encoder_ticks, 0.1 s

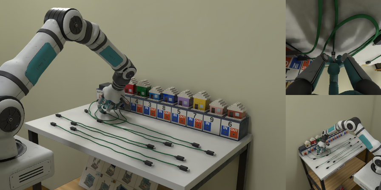R joints -8 44 81 39 55 -136, 696 217 21, 5 53 -85, -52 74 43, 22, tips 0 13 126, -13 9 109, 11 15 147, 15 -19 82, -17 -6 146. Torso joints 541. Base. Camera -357 -831 504, 76 60 -27, 62 -78 2
1961,2549,2966,2494,2669,496,22,0,13,126,-13,9,109,11,15,147,15,-19,82,-17,-6,146,541,0,0,2048

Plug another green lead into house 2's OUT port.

1957,2556,2967,2499,2659,492,29,0,28,100,-20,7,94,11,15,147,13,-17,93,-17,-6,146,541,0,0,2048
